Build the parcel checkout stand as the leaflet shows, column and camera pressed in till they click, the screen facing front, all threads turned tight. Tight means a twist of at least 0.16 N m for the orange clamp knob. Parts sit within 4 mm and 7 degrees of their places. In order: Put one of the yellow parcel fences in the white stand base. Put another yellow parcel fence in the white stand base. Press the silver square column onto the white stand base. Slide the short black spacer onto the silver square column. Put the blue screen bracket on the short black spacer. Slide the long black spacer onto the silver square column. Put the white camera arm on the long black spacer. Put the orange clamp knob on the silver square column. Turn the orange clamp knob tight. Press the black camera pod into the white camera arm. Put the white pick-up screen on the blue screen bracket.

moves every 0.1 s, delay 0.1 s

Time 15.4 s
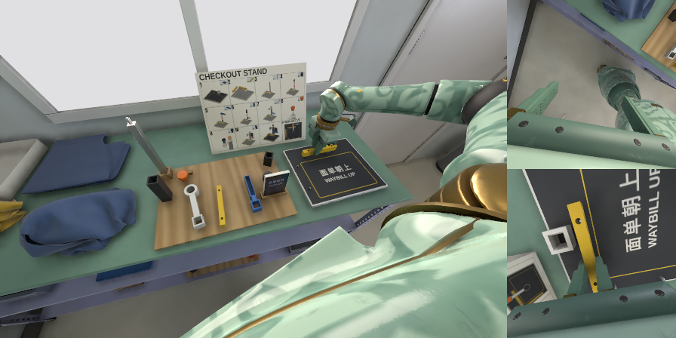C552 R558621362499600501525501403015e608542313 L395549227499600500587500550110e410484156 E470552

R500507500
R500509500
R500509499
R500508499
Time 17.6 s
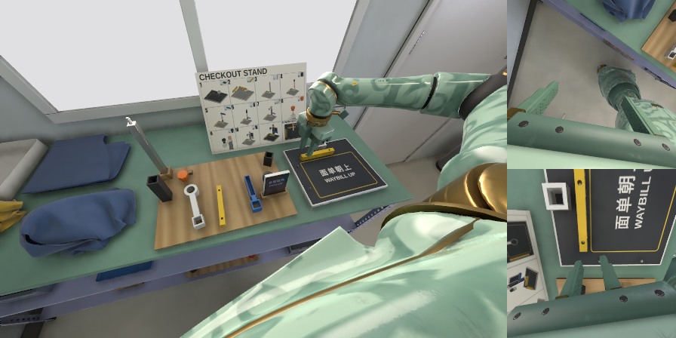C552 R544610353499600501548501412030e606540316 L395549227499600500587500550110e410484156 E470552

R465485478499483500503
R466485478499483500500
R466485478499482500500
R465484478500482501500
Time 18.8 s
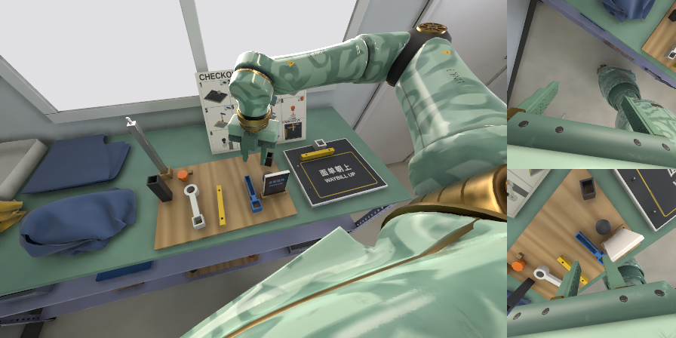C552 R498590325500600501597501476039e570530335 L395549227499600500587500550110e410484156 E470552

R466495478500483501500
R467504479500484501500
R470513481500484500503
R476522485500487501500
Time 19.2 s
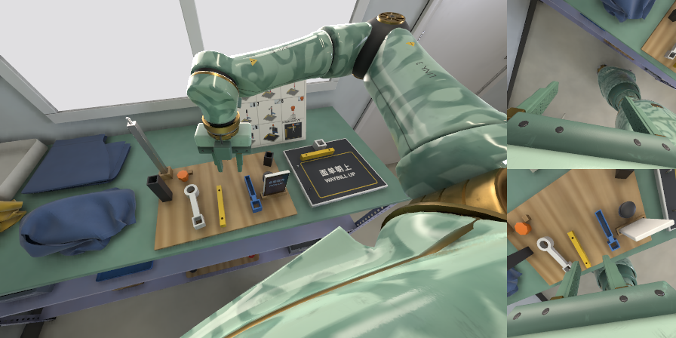C552 R483589315500600500600500502039e552528337 L395549227499600500587500550110e410484156 E470552

R482529489500491501500
R489534493500494501500
R494537496500497501500
R498537498
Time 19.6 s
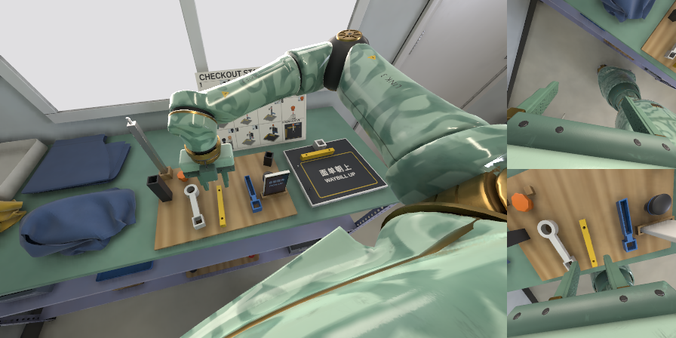C552 R474601310500600500598500518042e541534336 L395549227499600500587500550110e410484156 E470552

R500535499
R500528500500500500500
R500520500
R501510500
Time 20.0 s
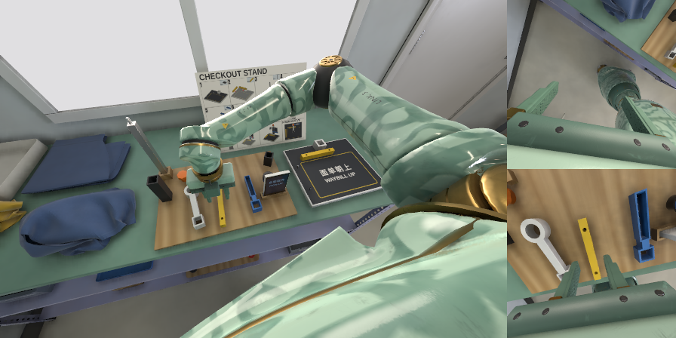C552 R473616309499600500598501518042e539543336 L395549227499600500587500550110e410484156 E470552

R501502500
hold
hold
R500505500
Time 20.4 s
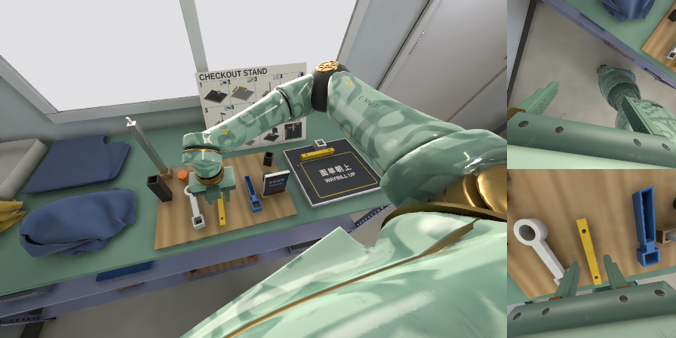C552 R473618309499600500598501518042e539545336 L395549227499600500587500550110e410484156 E470552

R499511500
R499515500
R500516500
R501515499
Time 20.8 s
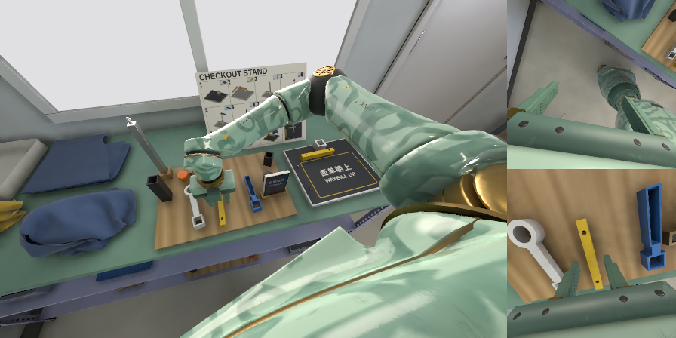C552 R472624309499600500598501518042e538549335 L395549227499600500587500550110e410484156 E470552

R500512499
R500507500
R500503500
hold
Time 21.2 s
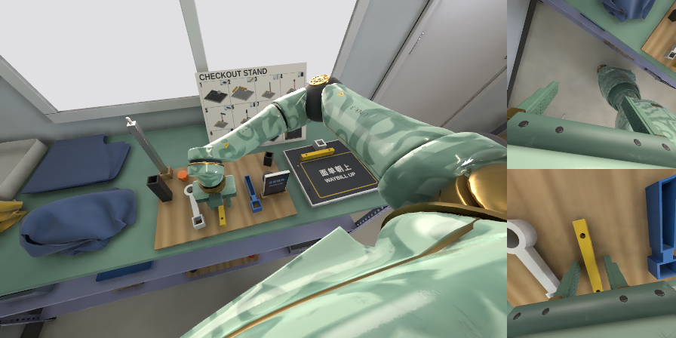C552 R472628309499600500598501518042e538551335 L395549227499600500587500550110e410484156 E470552

hold
R500499500500500500460
R500499500500500500460
R501499500500500501476
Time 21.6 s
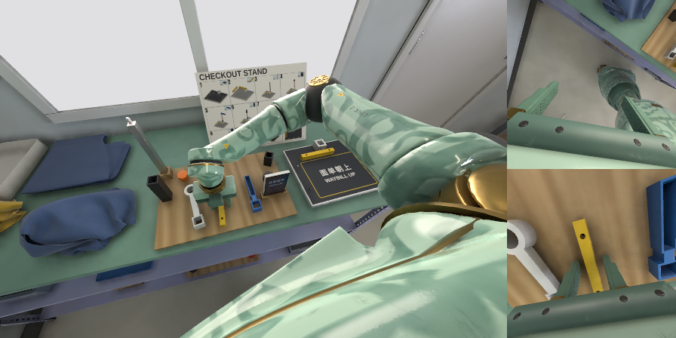C552 R472628309499600500598501518024e538551335 L395549227499600500587500550110e410484156 E470552

hold
R500500500500500500500
hold
hold
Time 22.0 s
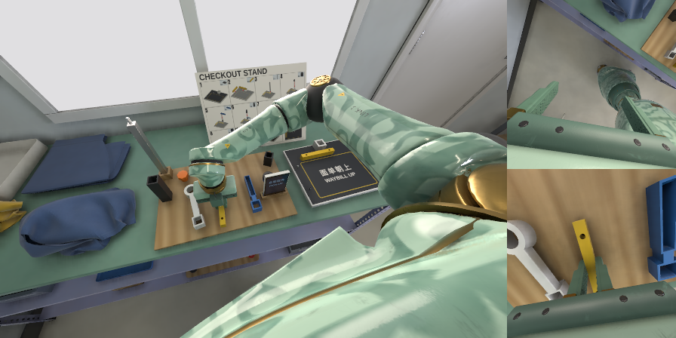C552 R472628309498600500598502518015e538551335 L395549227499600500587500550110e410484156 E470552

hold
R501490499
R501480500
R501469500
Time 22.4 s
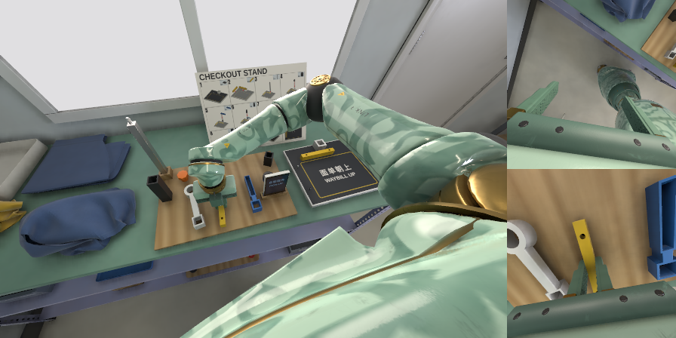C552 R473627309498600500598502518015e538550335 L395549227499600500587500550110e410484156 E470552

R502459500e506478503
R507454502
R512452504
R521455507
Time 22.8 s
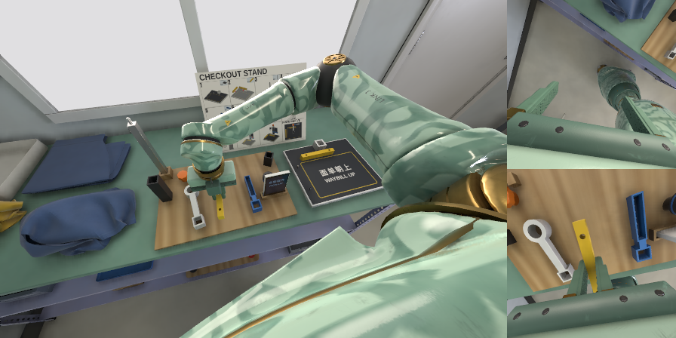C552 R474610310498600500598502518015e542540336 L395549227499600500587500550110e410484156 E470552

R529461510500499499500
R537469513
R543478516
R546487517500499499500
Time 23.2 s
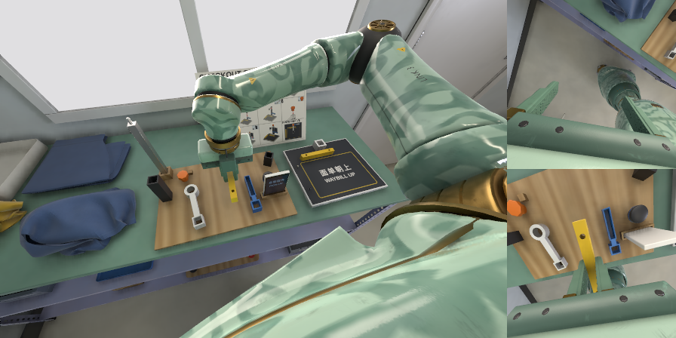C552 R487593314498600501598501520015e556529337 L395550227500600500587500550110e410484156 E470552

R548494517
R548498518500499499500
R549499518
R549500518500499499500
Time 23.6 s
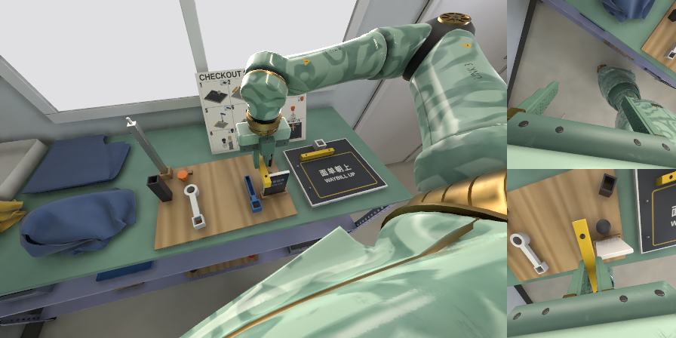C552 R507589322499600501598501521015e580527331 L395549227500600500587500550110e410484156 E470552

R549502518500498499500
R548508517
R545515517500499499500
R539522514
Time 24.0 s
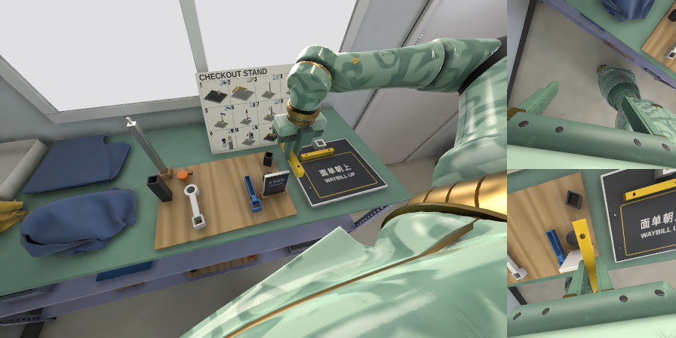C552 R528591330499600501597501523015e601531320 L395549227500600500587500550110e410484156 E470552

R531527511
R523532508
R516534506500499500500
R510535504
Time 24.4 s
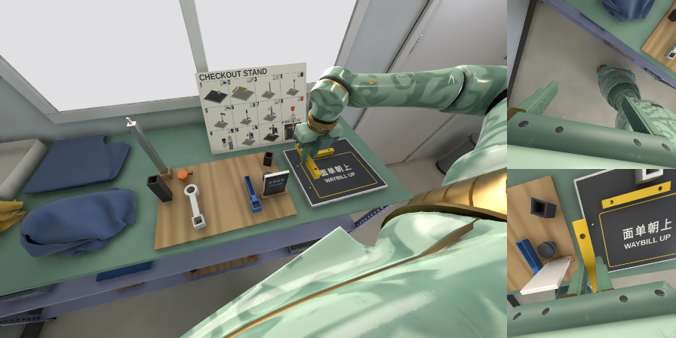C552 R542603335499600500597501524015e610537311 L395549227499600500587500550110e410484156 E470552

R506535502501500500500
R503528500
R501519499
R500510499
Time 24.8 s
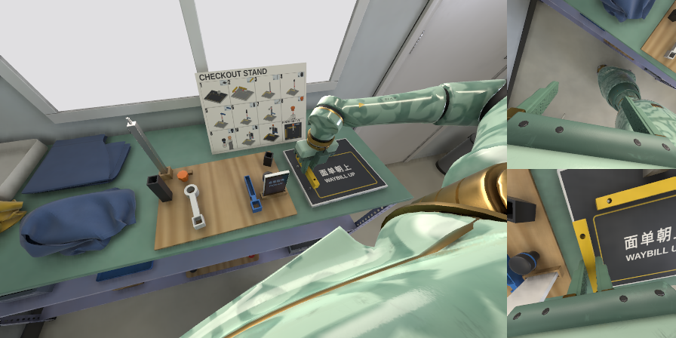C552 R545617336499600501597501524015e610540312 L395549227499600500587500550110e410484156 E470552

hold
hold
hold
R500501500
R500503500
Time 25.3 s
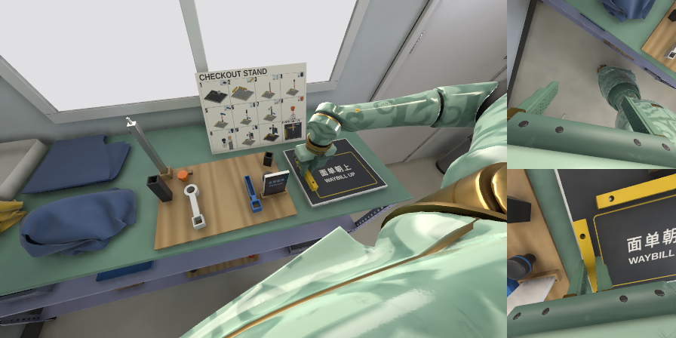C552 R545620336499600501597501524015e610540312 L395549227499600500587500550110e410484156 E470552

R500504500
R500505500
R500507500
R500509500
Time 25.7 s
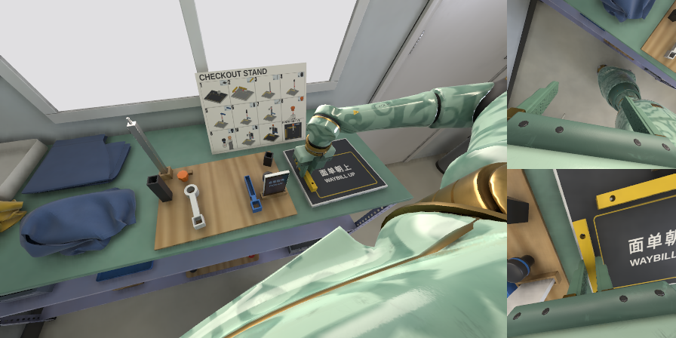C552 R544622336499600501597501524015e609541313 L395549227499600500587500550110e410484156 E470552

R500509499
R500508499
R501505500
hold
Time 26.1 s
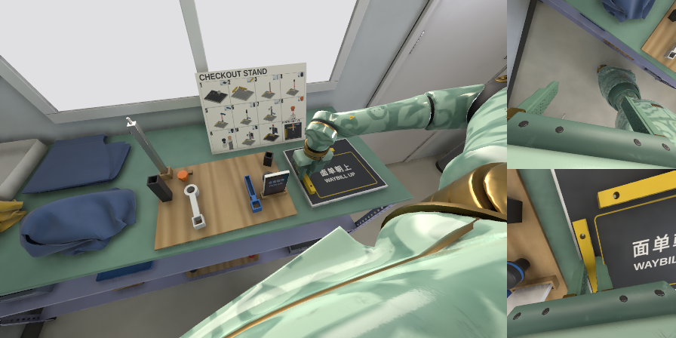C552 R544626336499600501597501524015e608541314 L395549227499600500587500550110e410484156 E470552

hold
hold
R500500500499500500512
hold
hold
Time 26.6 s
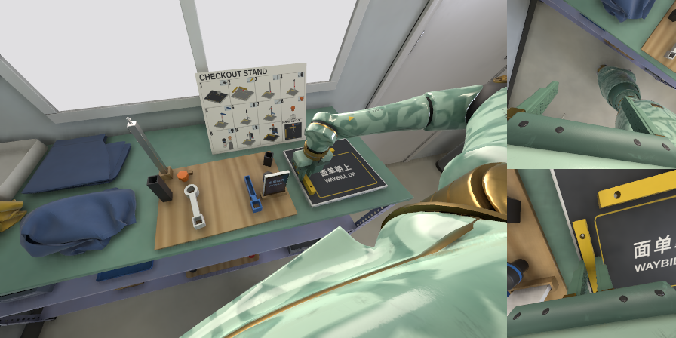C552 R544627336499600500597501525026e608542314 L395549227499600500587500550110e410484156 E470552

hold
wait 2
R500491500
R499481500
R492472499500504501500
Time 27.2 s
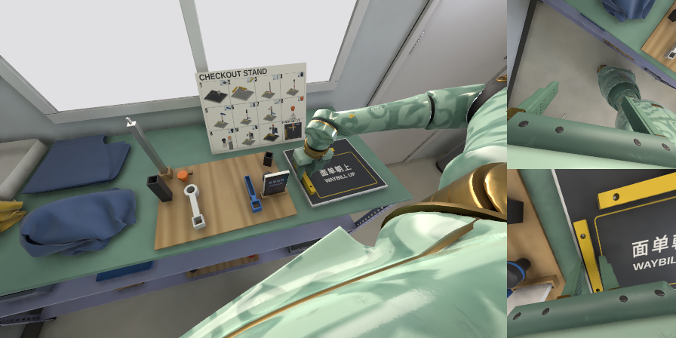C552 R544624336499600500597501525027e608541314 L395549227499600500587500550110e410484156 E470552

R482468500500508502503
R469471501499511503500e484490515
R458476502498515503500
R453477502498517503500
